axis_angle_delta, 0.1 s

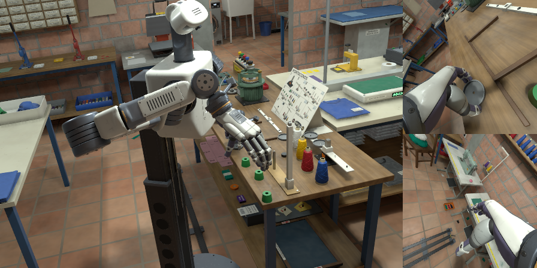R 359 -420 475, 0 -1 -100, 96 -29 0, 96, tips 15 -12 123, 21 106 124, 4 106 125, -13 107 122, -28 104 102. L 101 487 17, 0 0 -100, 51 -86 0, 69, tips 15 -4 124, 24 -87 125, 6 -89 126, -10 -40 66, -21 -39 60. Base. Camera 549 -1262 976, -31 84 -44, 95 30 -10

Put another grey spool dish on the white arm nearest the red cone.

right thumb: 0.0 0.0 0.0
left gripper: 6.1; thumb: 0.0 -0.2 0.0; index: 0.0 0.4 0.0; middle: 0.0 0.6 0.0; ring: 0.0 0.0 0.0; little: 0.0 0.0 0.0
base: 0.0 0.0 0.0
